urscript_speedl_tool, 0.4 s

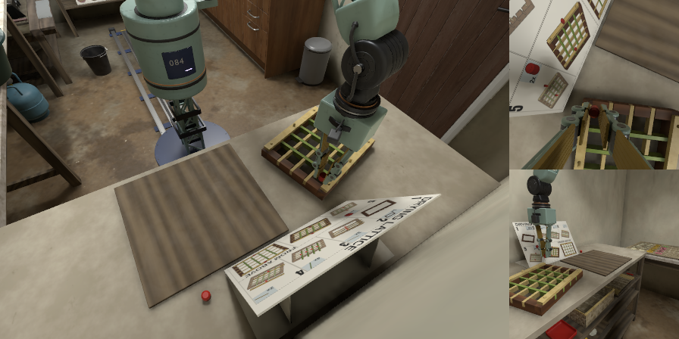R 216 572 420, -1 100 -1, -72 0 70, 20. Camera 680, 2 80 60, 100 -3 0

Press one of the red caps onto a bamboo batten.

speedl(in_tool([-0.238, -0.027, -0.002, 0.00, 0.00, 0.00]), a=5)
rq_move(254)
